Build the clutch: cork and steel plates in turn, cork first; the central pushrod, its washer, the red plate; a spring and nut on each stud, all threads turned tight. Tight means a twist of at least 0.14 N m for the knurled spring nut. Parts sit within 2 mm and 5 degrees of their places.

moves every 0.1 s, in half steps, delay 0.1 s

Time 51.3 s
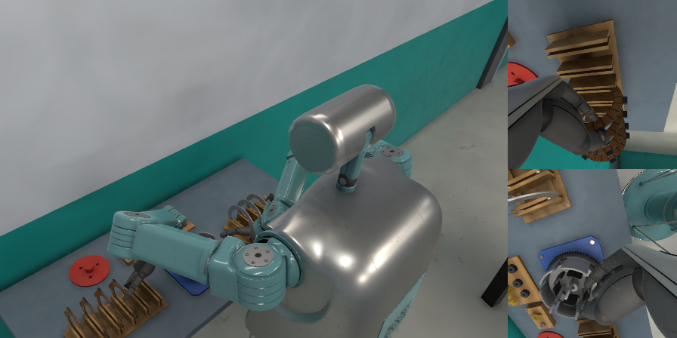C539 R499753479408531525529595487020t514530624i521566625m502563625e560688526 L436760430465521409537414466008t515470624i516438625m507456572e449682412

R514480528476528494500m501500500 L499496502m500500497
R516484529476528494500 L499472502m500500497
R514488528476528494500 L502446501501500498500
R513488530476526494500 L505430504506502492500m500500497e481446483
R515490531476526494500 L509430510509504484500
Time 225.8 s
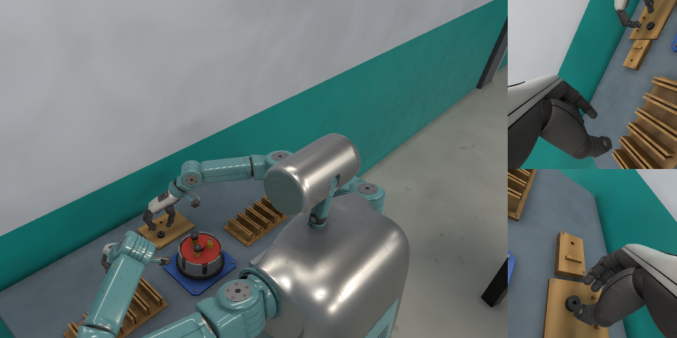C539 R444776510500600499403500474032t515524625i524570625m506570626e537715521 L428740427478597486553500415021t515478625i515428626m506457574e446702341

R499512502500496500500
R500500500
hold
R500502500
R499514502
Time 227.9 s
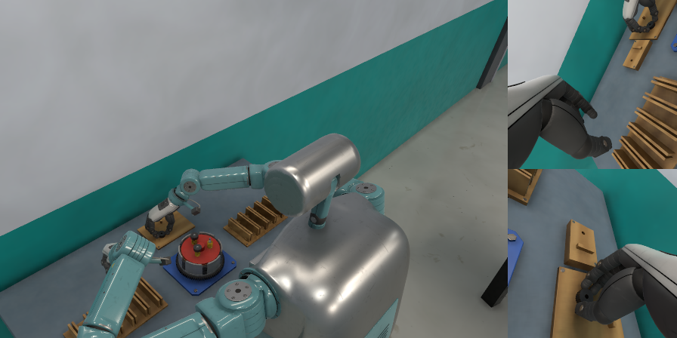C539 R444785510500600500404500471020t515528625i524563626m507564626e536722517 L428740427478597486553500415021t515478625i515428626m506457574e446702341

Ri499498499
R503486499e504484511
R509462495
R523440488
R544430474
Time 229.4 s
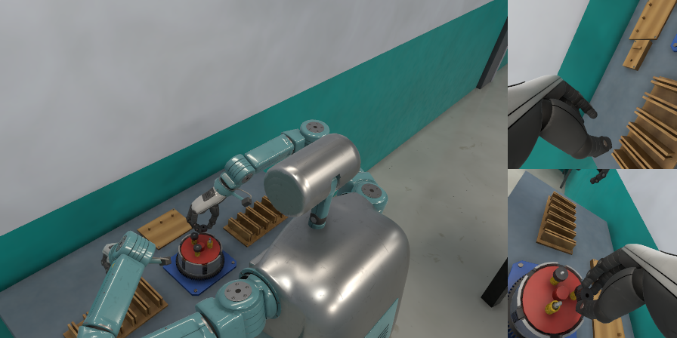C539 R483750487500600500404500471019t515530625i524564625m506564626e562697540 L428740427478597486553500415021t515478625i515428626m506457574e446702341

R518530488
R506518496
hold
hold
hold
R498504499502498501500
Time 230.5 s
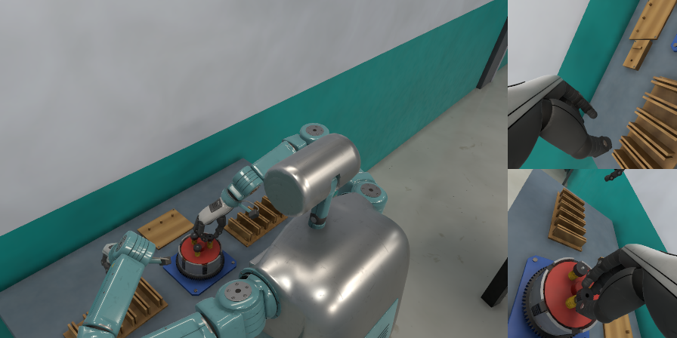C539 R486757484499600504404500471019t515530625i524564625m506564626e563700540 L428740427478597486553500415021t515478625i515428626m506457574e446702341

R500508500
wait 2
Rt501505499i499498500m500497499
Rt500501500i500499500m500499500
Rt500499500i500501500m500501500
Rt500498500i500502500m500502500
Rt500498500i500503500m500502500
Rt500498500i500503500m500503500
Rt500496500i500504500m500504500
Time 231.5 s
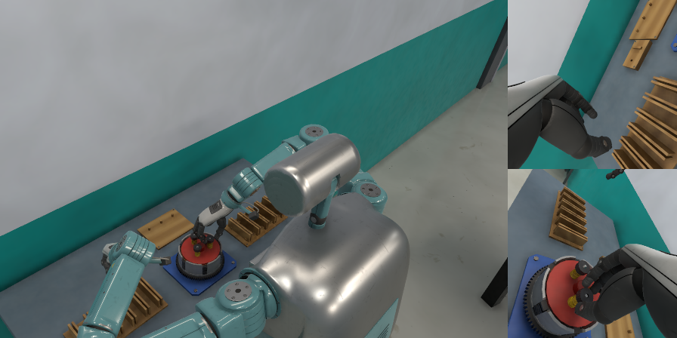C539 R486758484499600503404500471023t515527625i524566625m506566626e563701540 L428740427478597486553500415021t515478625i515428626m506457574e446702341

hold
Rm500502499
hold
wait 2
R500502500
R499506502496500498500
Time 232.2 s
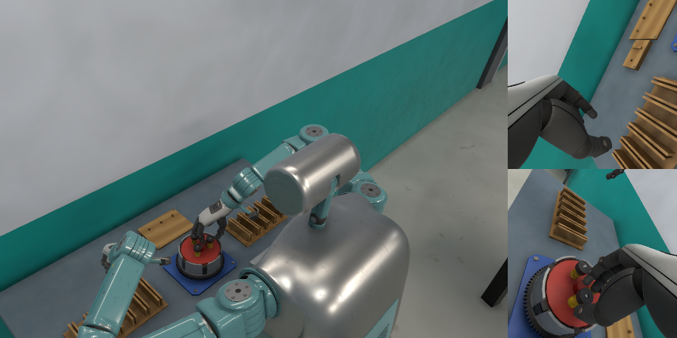C539 R486758484499600503404500471030t515524625i524569625m506570625e563701540 L428740427478597486553500415021t515478625i515428626m506457574e446702341

R498508499493500497500
R502506490t500500499
R511502479
R525500478
R532500492
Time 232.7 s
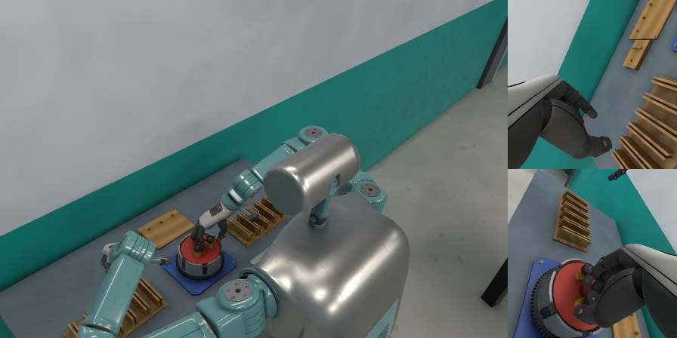C539 R488759481500600500404500471030t515524624i524569625m506570625e562703540 L428740427478597486553500415021t515478625i515428626m506457574e446702341

R524500515
R512502532m500496500
R501502542m499492499e526490509
R494504548m498486498e519488506
R491504546m497482496
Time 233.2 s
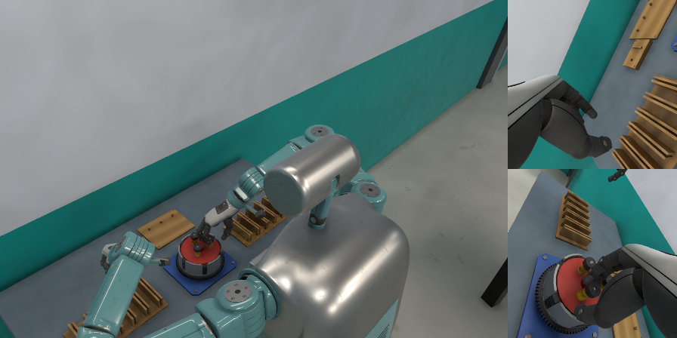C539 R491759485499600499405499469038t515524624i526573626m508582628e568702542 L428740427478597486553500415021t515478625i515428626m506457574e446702340

R486504542i497492499m498481495
R478504510i496485499m500491497
R476502476i497485498m501502501
R490500452i498489498m501506502
R512500448
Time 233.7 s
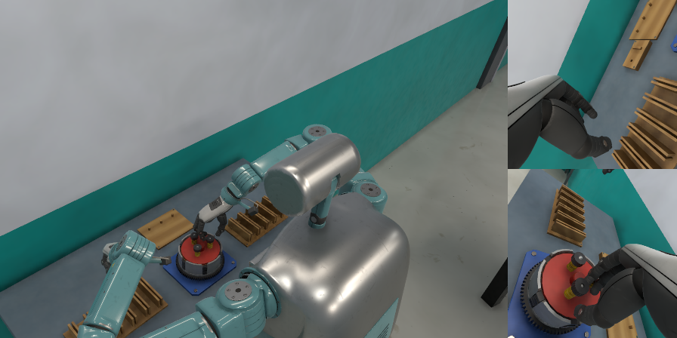C539 R486759487500600500404500471027t515524624i523568625m506565624e566702541 L428740427478597486553500415021t515478625i515428626m506457574e446702341

R529500465
R532500488i501503500
R524502515i501506501
R512502532
R503502543i501503501m499492498
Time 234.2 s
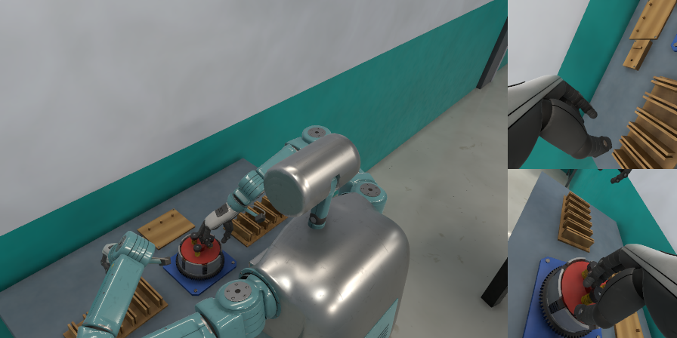C539 R492759482499600500405499470033t515524624i523567625m508578627e565703541 L428740427478597486553500415021t515478625i515428626m506457574e446702341

R494504550m497487497e519488506
R490504548m497481496
R484504541i497493499m498481495
R477504512i496486498m500491497
R476502476i497485498m501502501
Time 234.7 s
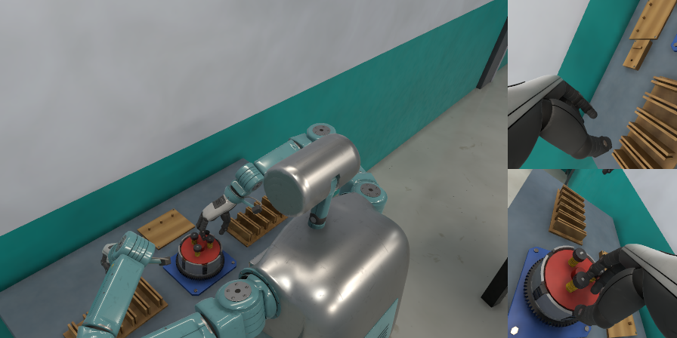C539 R488759490500600500404500471032t515524624i525577626m505564624e569701542 L428740427478597486553500415021t515478625i515428626m506457574e446702341

R490500454i498489498m501506502
R511500450
R529500465
R532500486i501503501
R525500513i501505501
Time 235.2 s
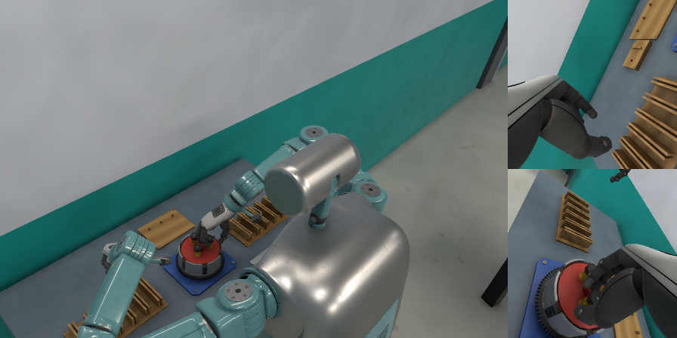C539 R490759481500600500404500471028t515524624i523563624m507571626e563703540 L428740427478597486553500415021t515478625i515428626m506457574e446702341

R512500532i501505501
R500502544m499492498
R494504550m498487497e521490507
R490504548m497481496e514490504
R483504543m498480495e505494502
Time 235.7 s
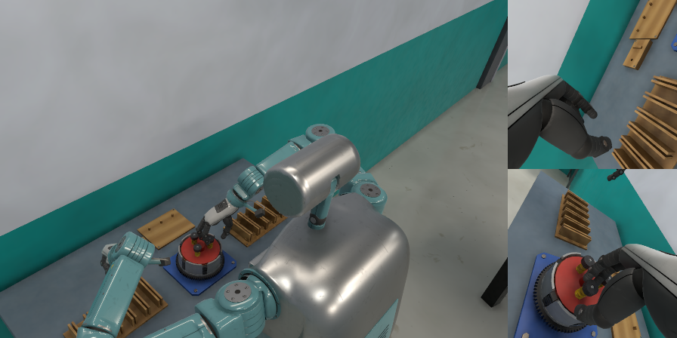C539 R490759486499600499405499469040t515524624i527579626m507579627e568702542 L428740427478597487553500415021t515478625i515428626m506457574e446702340

R477504512i496486499e483498495
R476502476i497485498m500501501
R490500452i498489498m501506502
R511500450
R528500466i500497499m501504501
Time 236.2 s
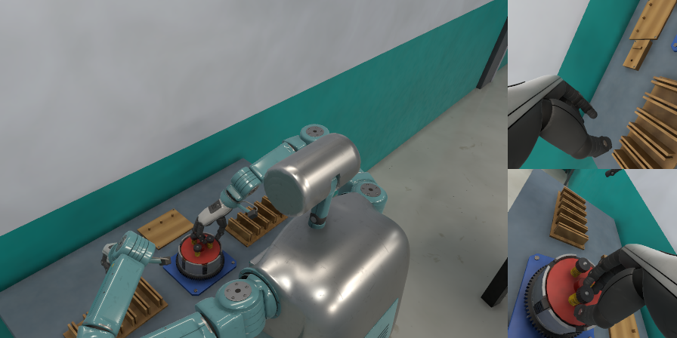C539 R487760484500600500404500471027t515524624i522565625m506567625e564702541 L428740427478597486553500415021t515478625i515428626m506457574e446702341

R532500488i501503501
R525500513i501505501
R512500532i501505501
R501502542m499492498
R494504550m497487497
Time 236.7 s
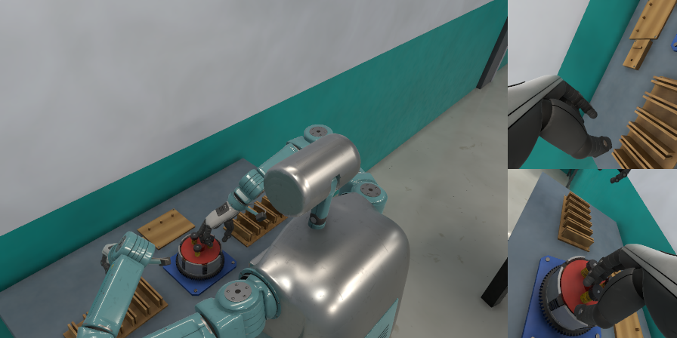C539 R492759483499600500405499470036t515524624i523568625m509582628e567702542 L428740427478597486553500415021t515478625i515428626m506457574e446702340

R490504548m497482496
R483504543m498480495
R477504512i496486499m500489497e479492493
R476502476i497485498m501501500
R490500454i498489498m501506502
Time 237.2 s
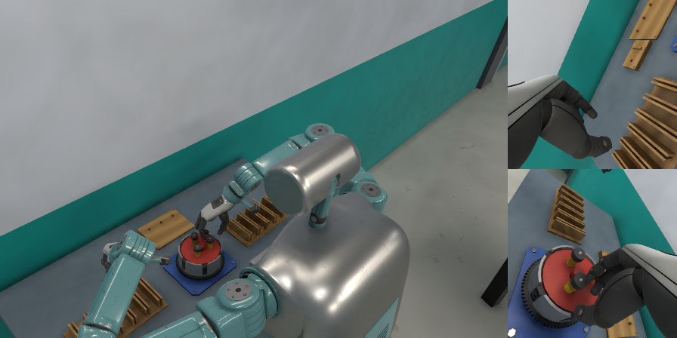C539 R487759489500600500404500471028t515524624i524572626m506562623e568701542 L428740427478597486553500415021t515478625i515428626m506457574e446702341

R511500450
R529498465i500497499
R532498488i501503501
R524500515i501505501
R512502532i501505501
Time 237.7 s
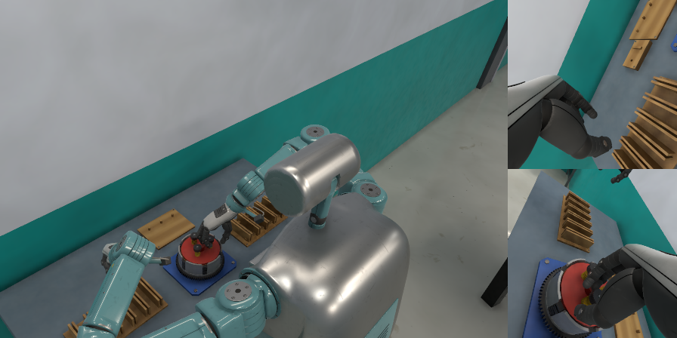C539 R491759481500600500404500471031t515524624i523565625m507574626e564702541 L428740427478597486553500415021t515478625i515428626m506457574e446702341

R503504543m499492498
R494504550m498487497
R490504548m497481496
R483504543m498480495
R477504512i496486499e481492494
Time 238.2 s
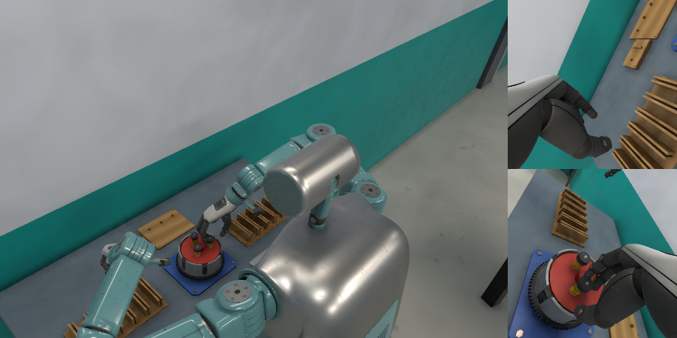C539 R489759489499600500405499470036t515524624i526581626m506568625e569701542 L428740427478597486553500415021t515478625i515428626m506457574e446702340

R474502480i497485498m500501500
R485504465i498489498m501506502
R498506471
R504506486i500497499m501505502
Ri501499500m501504502
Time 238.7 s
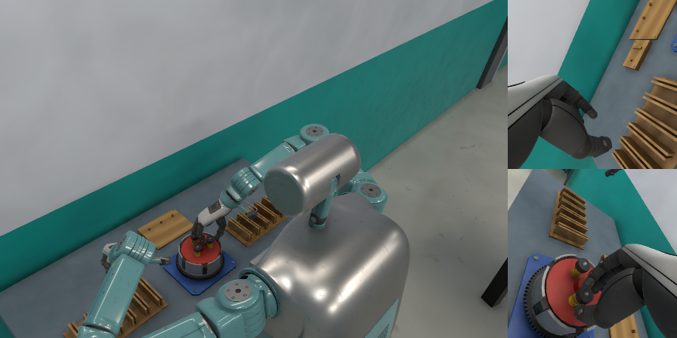C539 R486760485500600500404500471027t515524624i522565624m506567624e563701540 L428740427478597486553500415021t515478625i515428626m506457574e446702341

R500502500i501501500m500503501
Ri501502501m500503501
R502500496i501503501m500503501
R504496486i500504501
R511494479m500501500
R524496480i500502500m500499499
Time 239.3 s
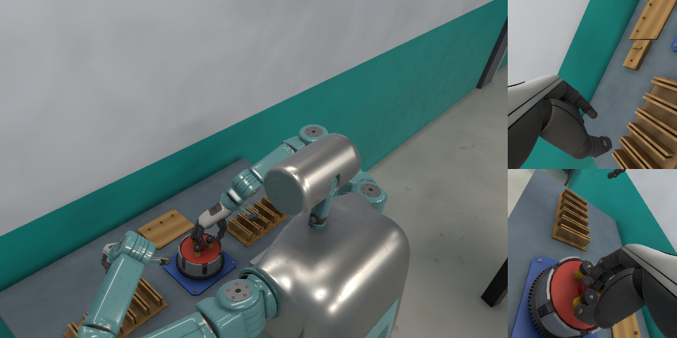C539 R487760483500600500404500471030t515524624i524568625m507571626e562702540 L428740427478597486553500415021t515478625i515428626m506457574e446702341

R530498491m500498499
R524500515
R512500532
R501502542m499492498
R494504548m497487497
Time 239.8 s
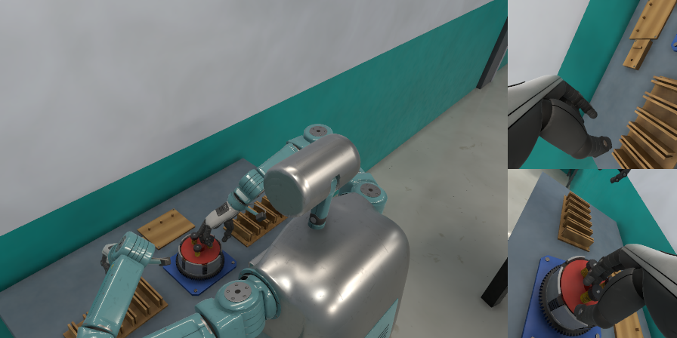C539 R492759482499600500405499470035t515524624i524569625m509580627e567702542 L428740427478597486553500415021t515478625i515428626m506457574e446702340

R490504548m497482496
R484504541i497493499m498481495
R478504510i496486499m500490498e481492494
R476502476i497485498m500501501
R490500452i498489498m501505502
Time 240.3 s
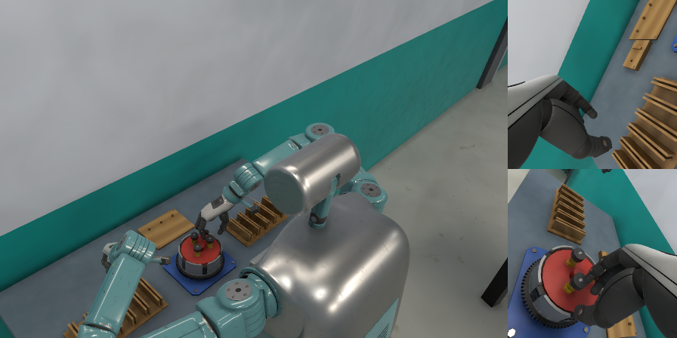C539 R487759489500600500404500471028t515524624i524571626m506563623e568701542 L428740427478597486553500415021t515478625i515428626m506457574e446702341

R512500448m500506502
R529500465i500497499
R532500488i501503500m500502500
R524500515i502505501
R514502532i501505502m500497499
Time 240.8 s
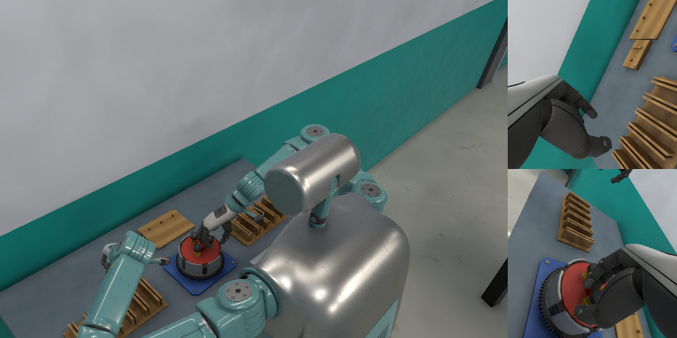C539 R491759481500600500404500471030t515524624i523565624m506574626e564702541 L428740427478597486553500415021t515478625i515428626m506457574e446702341

R503502543i501503501m499492498
R492502549m498486497
R488504547m498481496
R484504541i497494499m499480495
R477504512i495486499e481492494
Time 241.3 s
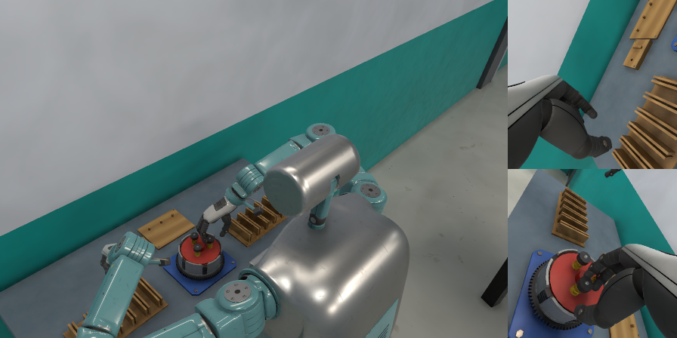C539 R490759488499600500405499470037t515524624i528580626m506572626e569701542 L428740427478597486553500415021t515478625i515428626m506457574e446702340

R477502477i496485498m500501501
R490500452i498489498m500506502
R511500450
R528500466
R532500488i501503501
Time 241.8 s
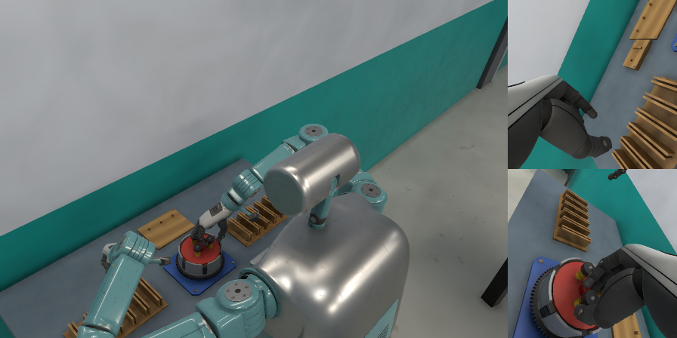C539 R488760482500600500404500471027t515524624i522564624m506569625e563701540 L428740427478597486553500415021t515478625i515428626m506457574e446702341

R525500513i501505501
R514500532i501505501
R502502545m500492498
R492502549m498486497
R488504547m498481496
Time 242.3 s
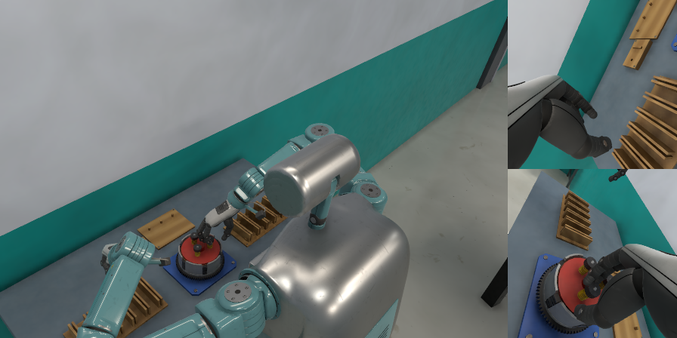C539 R491759485499600499405499469038t515524624i525572626m508583628e568701542 L428740427478597486553500415021t515478625i515428626m506457574e446702340

R483504543m499480495
R479504513i496487499e481492494
R477502477i498486498m500501501
R490500452i499490498m500506502
R509498449i500493498
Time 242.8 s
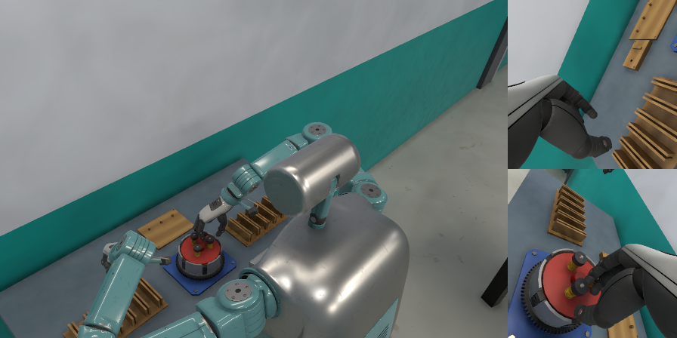C539 R486760487500600500404500471027t515524624i523568625m506564624e565700541 L428740427478597486553500415021t515478625i515428626m506457574e445702341

R526500466m500504501
R532500488i501503501
R525500513i501505501
R514500532i501505501
R503502543m499492498
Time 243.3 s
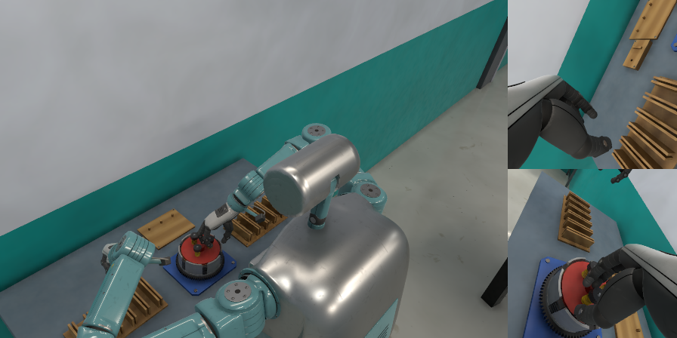C539 R492759482499600500405499470034t515524624i524567625m508578627e565701541 L428740427478597486553500415021t515478625i515428626m506457574e446702341

R494504548m498486497
R489504545i499500500m498481496
R484504541i497494499m499480495
R477504512i495486499e483494495
R475502478i497485498m500501500e463494486
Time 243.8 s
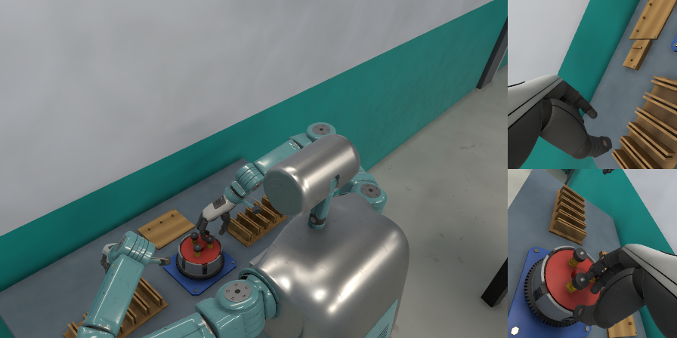C539 R488759490500600500404500471032t515524624i525577626m506564623e569701542 L428740427478597486553500415021t515478625i515428626m506457574e445702341

R490500454i498489498m501506502
R511500450i499493499
R528500466
R532500488i501503501
R525500513i502506501
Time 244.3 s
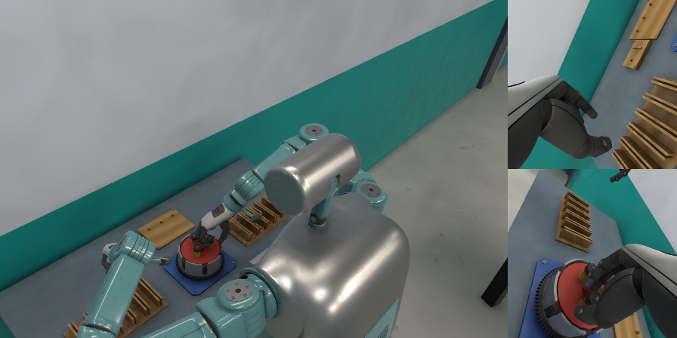C539 R490759481500600500404500471028t515524624i522563624m507571626e563701540 L428740427478597486553500415021t515478625i515428626m506457574e446702341

R514502532
R501502542m498492498
R492504549i500501500m497487497
R490504548m497482496
R485504544m498481495
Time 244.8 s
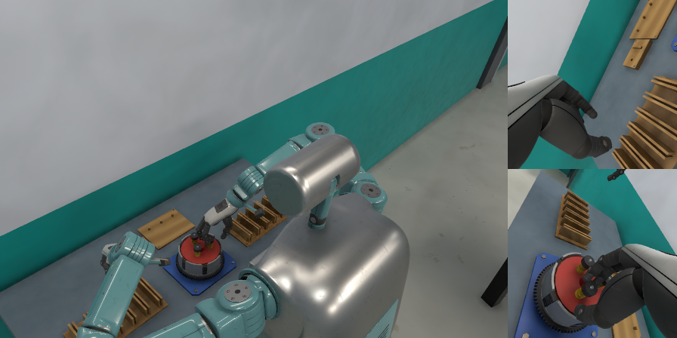C539 R490759486499600499405499469039t515524624i528577626m506579627e568700542 L428740427478597487553500415021t515478625i515428626m506457574e446702340

R477504514i495487498m499486496
R473502482i496485498m500499500e464494488
R484504467i498489498m501505502
R498506471i499493499m501507503
Rm501508503
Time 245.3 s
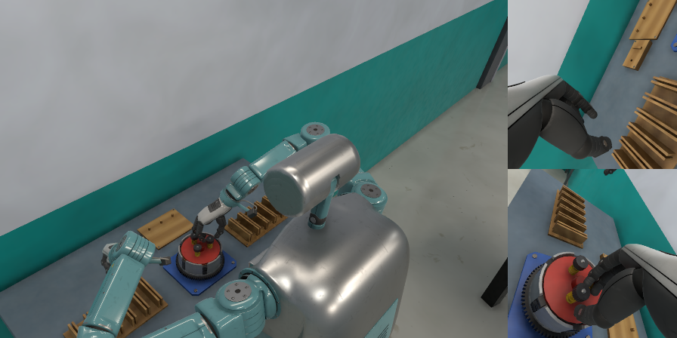C539 R486760486500600500404500471025t515524624i523566624m506563623e564700541 L428740427478597486553500415021t515478625i515428626m506457574e445702341

Ri500499500m501507502
R500500500m501505501
Ri501501501
R501500498i501502501m500504501
R504496486i501503500
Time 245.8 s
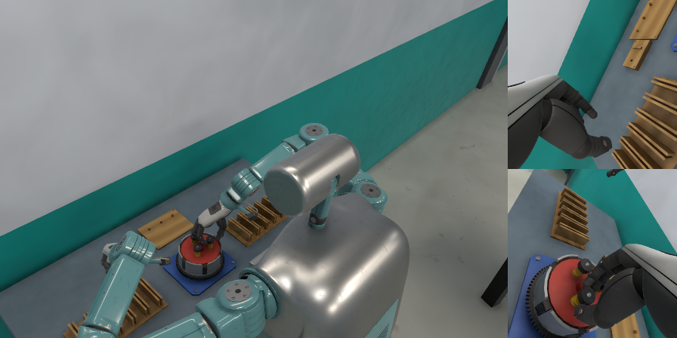C539 R486760484500600500404500471029t515524624i523565625m507570626e563700540 L428740427478597486553500415021t515478625i515428626m506457574e446702341

R511494479i501503500m500501500
R524494480i500503500m500498499
R530498491m500497499
R525500513
R512502532
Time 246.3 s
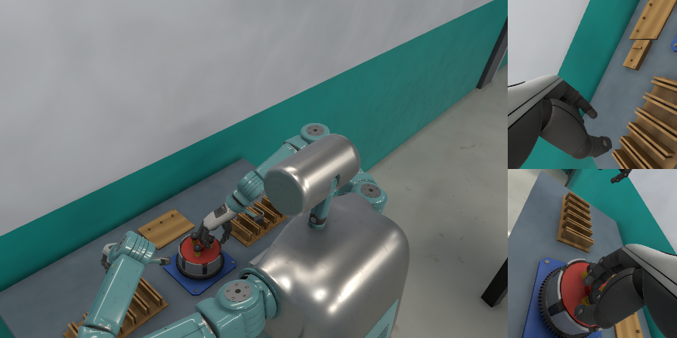C539 R491759481499600500404500471032t515524624i523569625m507574626e564700541 L428740427478597486553500415021t515478625i515428626m506457574e446702341

R501502542m499492498
R494504548501502498500m497487497
R490504548m497482496
R483504545m497479495
R474504519i496489499m499481495e483492495
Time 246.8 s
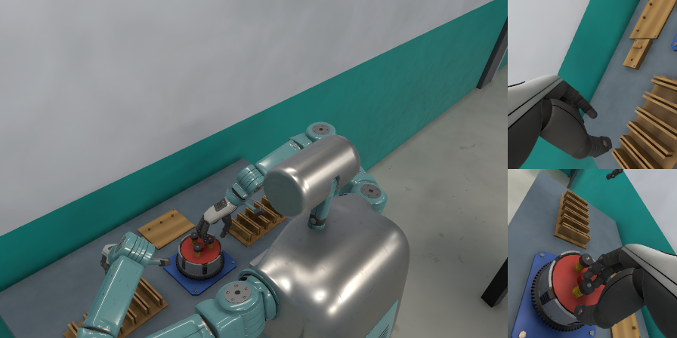C539 R490759488500600499405499469037t515524624i527581626m507572625e568700542 L428740426478597487553500415021t515478625i515428626m506457574e446702340

R474502484i497485499m500498500
R486502468i498490498m500505502
R498506471i499494499m501508503
R503506484
Rm501505501
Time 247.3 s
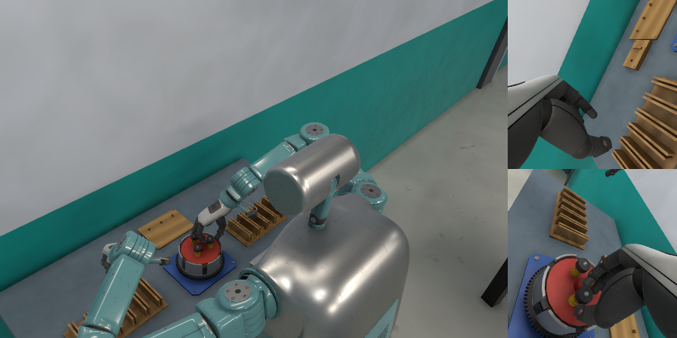C539 R486760485500600500404500471027t515524624i523565625m506567625e563700540 L428740427478597486553500415021t515478625i515428626m506457574e445702341

R500500500i500501500
Ri501504500m500503500
Rt500503500i501498500m500496500
Rt500504500
Ri500497501
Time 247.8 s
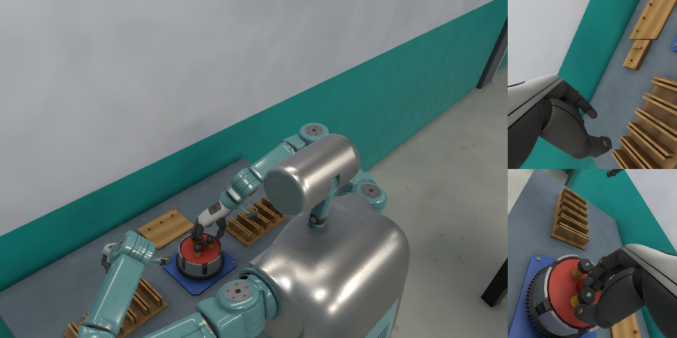C539 R486760484500600500404500471027t515525624i524565625m507568625e563700540 L428740427478597486553500415021t515478625i515428626m506457574e446702341

Rt500503501i500497501m500495500
Rt500503500i500496500m500495500
Rt500504500m500495500
Rt500502499i500497499m499499499
Rt501512497i499493498m499495498
Rt502521493i498489496m499491495
Rt503526491i497486495m499488495
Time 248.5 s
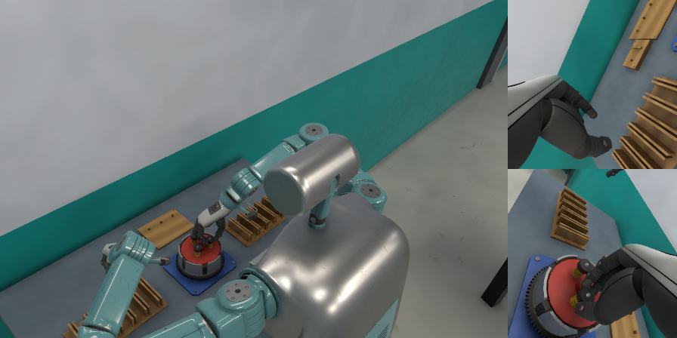C539 R486760484500600500404500471018t515529624i524562626m506562625e563700540 L428740427478597486553500415021t515478625i515428626m506457574e445702341

R500500500500504500500
R500500500500518500500
R500500500500532500500i498486495
R499500502500538500500
R499500502500538500500
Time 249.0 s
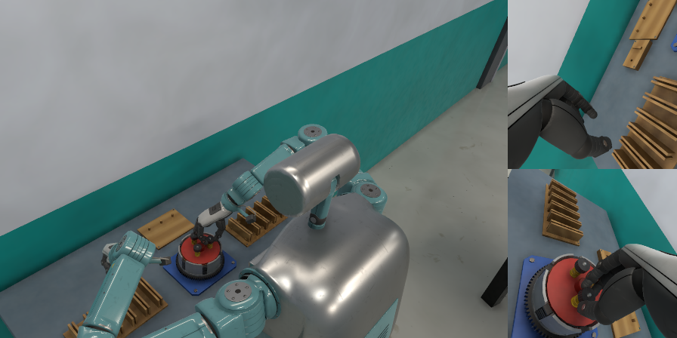C539 R486760484500600500401500486016t512530624i524560625m506562625e562701540 L428740427478597486553500415021t515478625i515428626m506457574e446702341

R499500502500538500500
R499500502502538501500
R497500501502538501500t509524491e473500486
R499500502500536500500
R500500500500526500500t511525491
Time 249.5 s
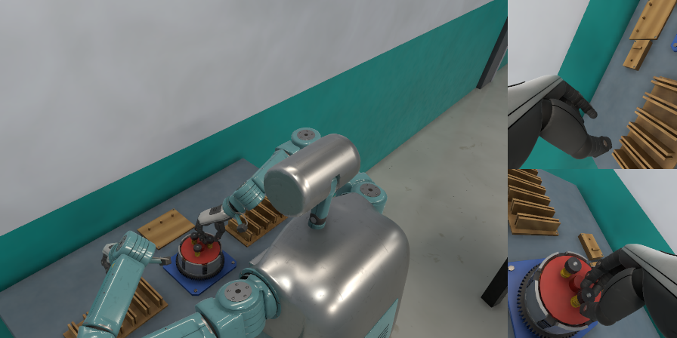C539 R486760484500600500402500520014t509531623i525560625m505560625e557703537 L428740427478597486553500415021t515478625i515428626m506457574e446702341

R498500499500518500500
R499500497500514500500
R499500497500512500500t513525491i497486495
R499500497501512498500
R498500499501512498500t515525491i496486495
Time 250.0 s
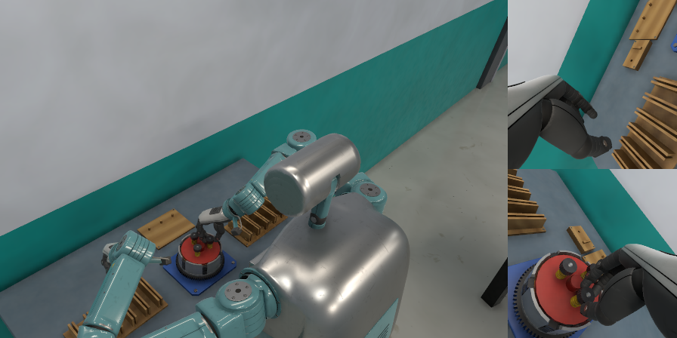C539 R486760485499600500406499535014t509531623i525560625m505560625e553704535 L428740427478597486553500415021t515478625i515428626m506457574e446702341

R498500499500512500500
R498500499500514500500
R500500500500514500500
R500500500500512500500
R500500500500512500500
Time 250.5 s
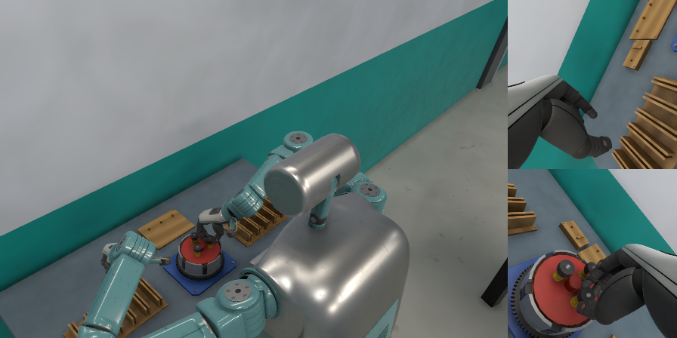C539 R486760484500600500411500546016t514530624i524560625m505561625e550705534 L428740427478597486553500415021t515478625i515428626m506457574e446702341

R500500500500514500500
R498500499500514500500e488496493
R498500499500514500500
R500500500500514500500
R500500500500514500500
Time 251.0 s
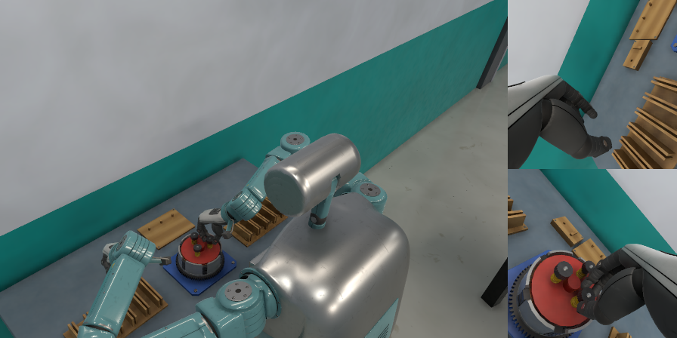C539 R486760484499600500417499555016t514530624i524560625m505561625e548705532 L428740427478597486553500415021t515478625i515428626m506457574e446702341

R500500500501514498500
R500500500500496500500
hold
hold
R500500500500502500500
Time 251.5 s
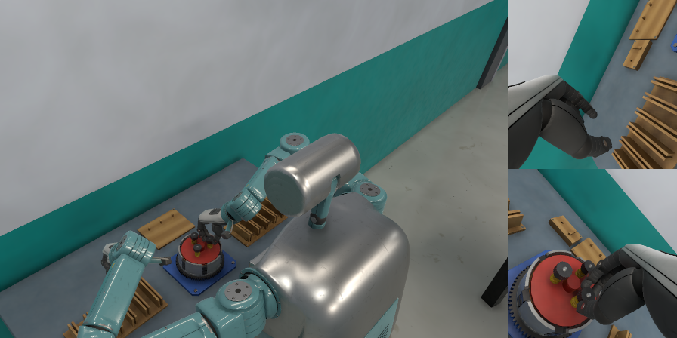C539 R486760484499600500417499556016t514530624i524560626m505561625e547705532 L428740427478597486553500415021t515478625i515428626m506457574e446702341

hold
R500500500500506500500
R498500499501520498500
R497500501499532497500
R499500502500538500500
R501500503500534500500t503525491
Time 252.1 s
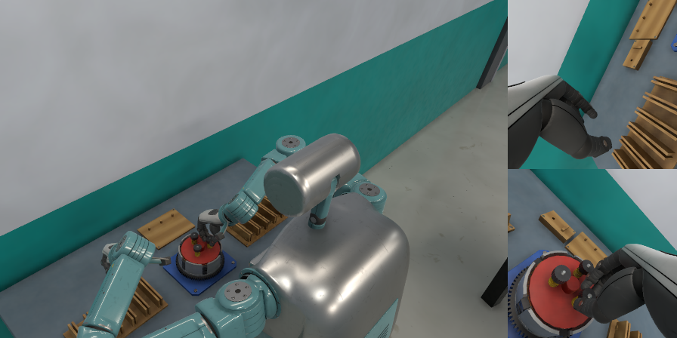C539 R485760484500600500427500569013t522532624i523558625m505562625e544706529 L428740427478597486553500415021t515478625i515428626m506457574e446702341

R503500503501520498500t496519492m500487494
R507500503501508498500t491513494i499492496m500489495
Rt491509496i499490496m500488495
Rt491509497
R503498499500500500500
Ri498490496
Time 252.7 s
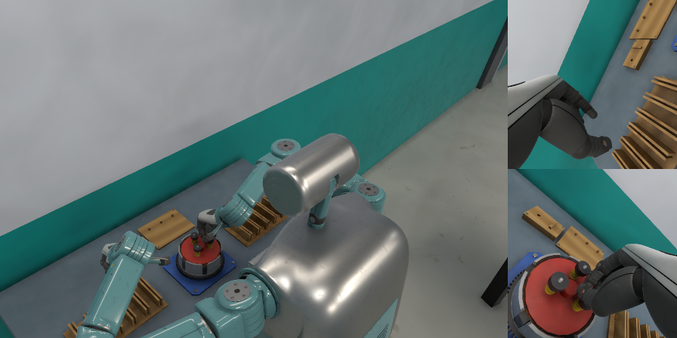C539 R485760484500600500437500578000t527547619i523555624m505559624e541708526 L428740427478597486553500415021t515478625i515428626m506457574e446702341

R504500500t491510496i498489496m500488495
Rm500488495
R501500498500500500500t492511495m500488495
Ri498489496
Rm500488495
R505500498
